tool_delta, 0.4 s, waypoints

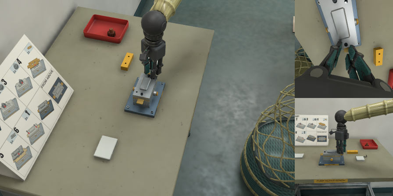R 23 1035 1028, 0 100 1, -68 -1 73, 22. Camera 1132, 0 76 65, 100 0 0

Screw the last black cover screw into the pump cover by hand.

R508515500499501404491
